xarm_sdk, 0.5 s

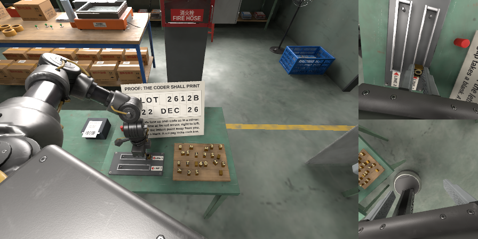R 440 -317 396, 0 0 -100, 0 -100 0, 110. L 363 360 47, 0 0 -100, 90 44 0, 19. Base. Head 28 50. Camera 118 37 743, 57 30 -77, 47 -88 0
right.set_servo_cartesian([440.2, -316.9, 395.6, 180.0, 0.0, 0.0])
right.set_gripper_position(850)
left.set_servo_cartesian([362.8, 359.6, 46.6, -179.9, 0.1, 116.2])
left.set_gripper_position(146)
base.move(0.0, 0.0, 0.0)
head.move(27.9, 49.9)

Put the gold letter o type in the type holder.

right.set_servo_cartesian([440.6, -317.5, 395.5, 180.0, 0.0, 0.0])
left.set_servo_cartesian([363.2, 359.7, 28.2, -180.0, 0.1, 116.2])
left.set_gripper_position(77)
head.move(27.8, 49.9)
